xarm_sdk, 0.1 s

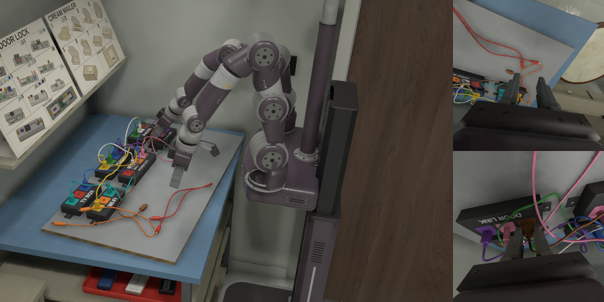R 555 -230 70, 53 -6 -85, 10 100 -1, 25. L 332 262 202, 24 2 -97, -9 100 0, 36. Base. Camera -16 1504 1074, 13 -85 -51, -98 -19 6
right.set_servo_cartesian([554.9, -229.7, 70.0, -179.5, 32.1, 174.6])
right.set_gripper_position(223)
left.set_servo_cartesian([332.3, 262.4, 201.9, 180.0, 13.8, -174.7])
left.set_gripper_position(323)
base.move(0.0, 0.0, 0.0)

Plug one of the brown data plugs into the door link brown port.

right.set_servo_cartesian([551.5, -228.8, 83.7, -179.6, 32.4, 174.5])
right.set_gripper_position(269)
left.set_servo_cartesian([342.4, 259.3, 201.0, 182.8, 14.9, -168.7])
base.move(0.1, 0.0, 0.0)
